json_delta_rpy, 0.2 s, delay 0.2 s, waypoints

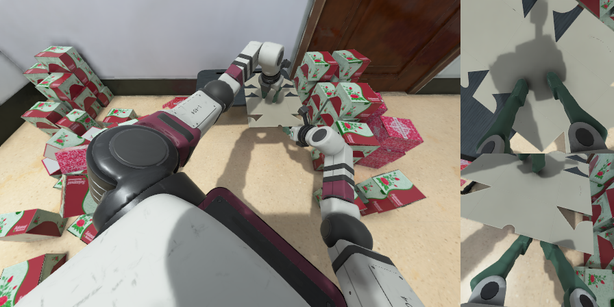R 586 162 180, 48 63 -61, 76 -65 -8, 14. L 659 318 218, 36 4 -93, 12 -99 0, 36. Camera 102 47 654, 40 37 -84, 68 -74 0

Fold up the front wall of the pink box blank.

{"right": {"position": {"x": 13.2, "y": 13.5, "z": 43.2}, "rotation": {"roll": 0.3, "pitch": 0.4, "yaw": -0.1}}, "left": {"position": {"x": -0.2, "y": -1.7, "z": -3.1}, "rotation": {"roll": -0.2, "pitch": 0.4, "yaw": -0.1}}}
